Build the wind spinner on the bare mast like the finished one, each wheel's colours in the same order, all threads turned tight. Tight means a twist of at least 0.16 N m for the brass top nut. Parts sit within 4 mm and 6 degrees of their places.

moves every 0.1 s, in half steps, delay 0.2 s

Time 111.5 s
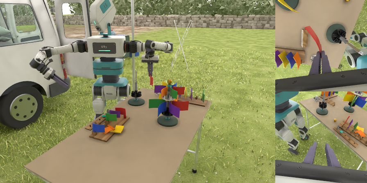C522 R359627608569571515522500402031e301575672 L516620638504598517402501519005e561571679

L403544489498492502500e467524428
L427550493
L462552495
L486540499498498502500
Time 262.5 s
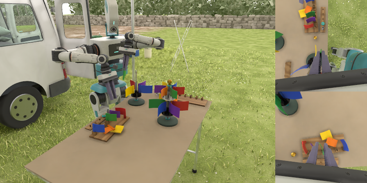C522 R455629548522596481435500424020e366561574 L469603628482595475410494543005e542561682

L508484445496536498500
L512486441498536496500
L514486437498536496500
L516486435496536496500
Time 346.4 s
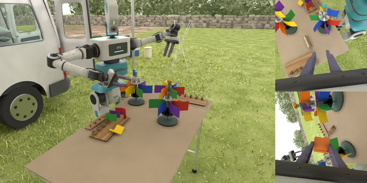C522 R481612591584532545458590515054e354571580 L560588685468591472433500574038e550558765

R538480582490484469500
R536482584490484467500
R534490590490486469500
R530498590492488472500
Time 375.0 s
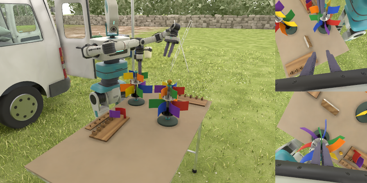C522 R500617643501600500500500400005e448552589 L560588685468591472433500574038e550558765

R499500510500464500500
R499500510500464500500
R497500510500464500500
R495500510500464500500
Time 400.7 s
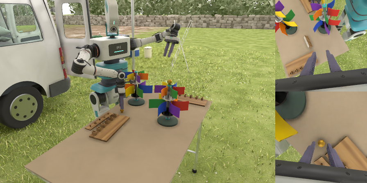C522 R463672597500600500520500402044e398581568 L560588685468591472433500574038e550558765

R500506500
hold
hold
R500500500500500500460
R500500500500500500460
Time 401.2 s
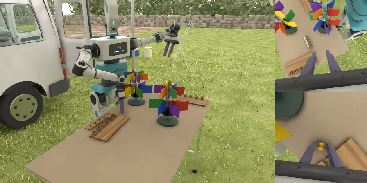C522 R463677597500600500520500402044e399582569 L560588685468591472433500574038e550558765

R500500500500500500460
R500500500500500500462
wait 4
R500476500
R500448502500498500500
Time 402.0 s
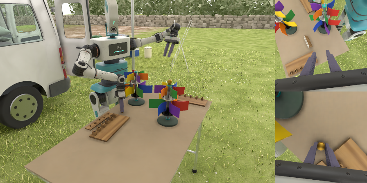C522 R463677597500600500520500402029e399582569 L560588685468591472433500574038e550558765

R504422504500494500500
R505404508500488502500
R507396512500484502500e504446496
R509398515500480500500
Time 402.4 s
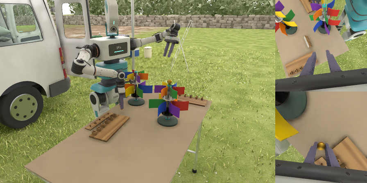C522 R463664598500600500524500403029e397575568 L560588685468591472433500574038e550558765

R511400519500474500500
R513400519500472500500
R515400521500470500500
R516402525500470502500
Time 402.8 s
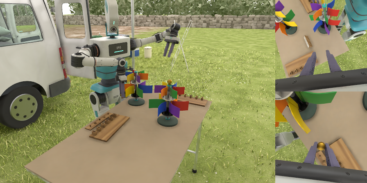C522 R465644601500600500538500407029e398567568 L560588685468591472433500574038e550558765

R518406531500468502500
R525408538500466500500e539450511
R529414546500466500500e549450517
R534422554500466500500e558456520
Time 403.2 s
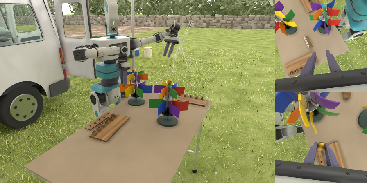C522 R469619608500600500561500421029e406554570 L560588685468591472433500574038e550558765

R540432561502466500500e564460526
R545440569502466500500
R547452575500466500500
R550464581500468500500
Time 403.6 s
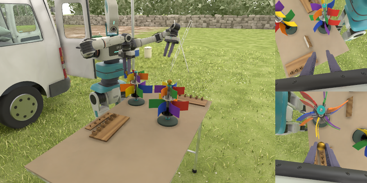C522 R477603620500600500580500440029e421545576 L560588685469591472433500574038e550558765

R554482583500468498500
R549498577500470498500
R534520552502480500500
R516536525502490500500
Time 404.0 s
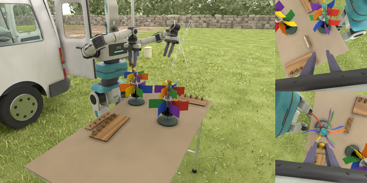C522 R487596636500600500591500459029e435541584 L560588685469591472433500574038e550558765

R505528508
hold
R500500500500500498500
hold
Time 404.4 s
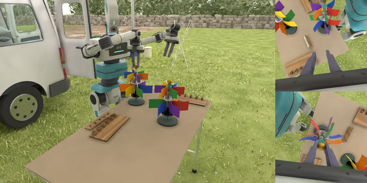C522 R492602643499600500595501469029e442543588 L560588685468591472433500574038e550558765

hold
hold
R500502498
R500506498
R500508498
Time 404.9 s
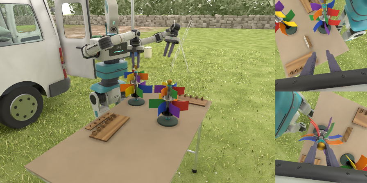C522 R492602643500600500595500469029e442544588 L560588685468591472433500574038e550558765

R500508498
R500508500
R500506500
R500508500
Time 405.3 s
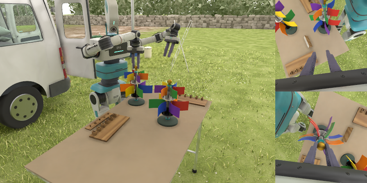C522 R492603643500600500595500469029e442544587 L560588685468591472433500574038e550558765

R500506500
hold
R502500500
hold
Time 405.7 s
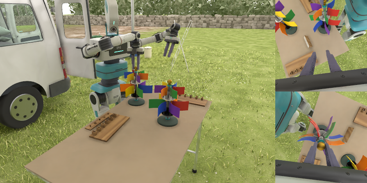C522 R492605643500600500595500469029e442545587 L560588685468591472433500574038e550558765

hold
R502500500500522500509
R502500500500548500500
R502500500500574500500e492476505
R502500500500594500500
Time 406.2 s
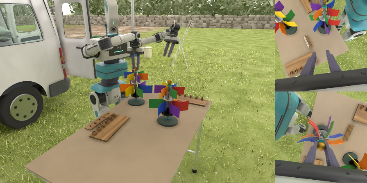C522 R492605643500600500588500453029e442544587 L560588685469591472433500574038e550558765

R502500500500604500500
R502500500500606500500
R502500500500606500500
R502500500500606500500
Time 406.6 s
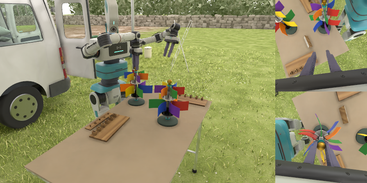C522 R492605643500600500532500405029e440538589 L560588685468591472433500574038e550558765

R502500500500606498500
R502500500500606498500e489464515
R502500498500606500500
R502500498500606500500
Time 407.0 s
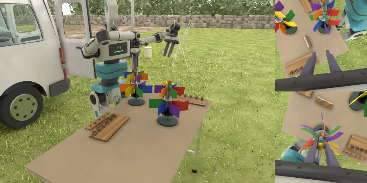C522 R492605643500600500464500407029e439534590 L560588685468591472433500574038e550558765

R502500498500604500500
R502500498498604500500
R502500498498606500500
R502500498500602500500e490462527
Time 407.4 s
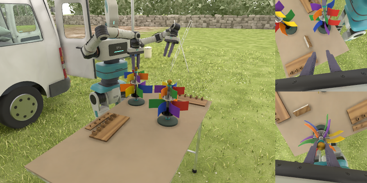C522 R492605643500600501408500461029e436527593 L560588685468591472433500574038e550558765

R502500498500582500500
R502500498498560500500
R502500498498532500500
R500500498500510500500
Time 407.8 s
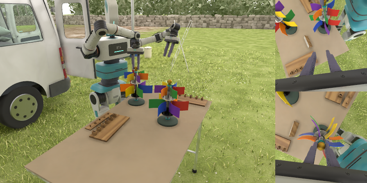C522 R492605643500600500405500532029e434519599 L560588685468591472433500574038e550558765

hold
hold
R500502498500478500510
R500502498500454500508
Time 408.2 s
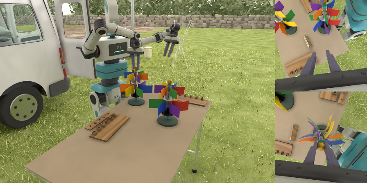C522 R492605643500600500407500536029e434518599 L560588685468591472433500574038e550558765

R500502498498428500500
R502502498498406500500
R502502498500398500500
R500500500500398500500
